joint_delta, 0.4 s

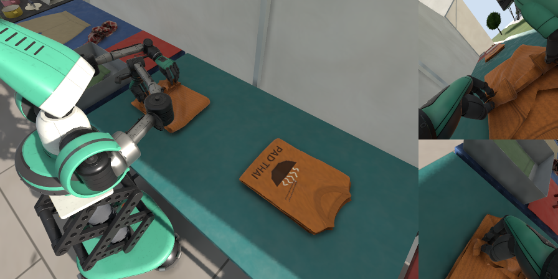R joints 99 -13 -90 66 91 -75 -18, 420 213 49, 5 -37 -93, -10 92 -38, 1, tips 15 35 125, 22 50 126, 4 51 127, -13 49 122, -28 49 109. L joints 83 45 -74 50 140 -77 -90, 620 239 48, 5 -41 -91, -11 90 -41, 1, tips 18 -42 123, 29 -58 125, 4 -58 126, -13 -54 122, -27 -54 109. Torso joints 179. Base. Camera 70 -755 902, 39 50 -77, 75 -66 -5

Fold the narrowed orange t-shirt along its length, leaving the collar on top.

R500500500500500500500539t500477501i500527501m502529499r500530501l501534499 L500500500500500500500539t497528502i492477501m500479500r501478500l499476500 B500500500
